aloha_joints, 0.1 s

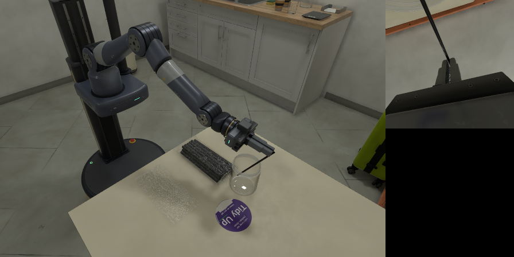R joints -9 71 48 0 -20 0, 887 129 218, 98 15 -15, -16 99 -1, 5. Torso joints 492. Camera 1105 -368 718, -57 51 -64, 67 74 -1
[-0.154, 1.244, 0.830, -0.004, -0.351, -0.002, 0.05, 0.492]

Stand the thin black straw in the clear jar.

[-0.155, 1.294, 0.818, -0.002, -0.389, -0.004, 0.07, 0.492]
